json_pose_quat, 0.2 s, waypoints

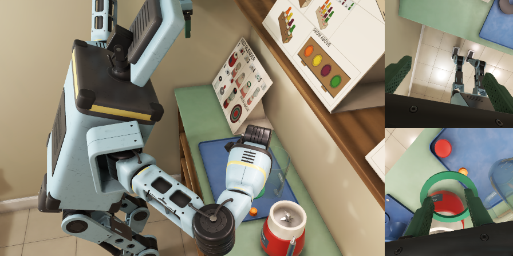R 432 -315 977, 1 0 -100, 58 82 1, 48. L 380 289 1252, 0 0 -100, 0 -100 0, 110. Base. Camera 47 -1000 1889, 20 73 -65, 96 -28 -1
{"right": {"position": [0.432, -0.315, 0.977], "rotation": [0.002, 0.302, 0.953, 0.002], "gripper": 0.048}, "left": {"position": [0.380, 0.289, 1.252], "rotation": [0.001, 1.000, 0.001, 0.000], "gripper": 0.110}, "base": [0.000, 0.000, 0.000]}

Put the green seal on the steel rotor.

{"right": {"position": [0.457, -0.363, 0.994], "rotation": [0.003, 0.359, 0.933, 0.000], "gripper": 0.056}, "left": {"position": [0.380, 0.288, 1.253]}}
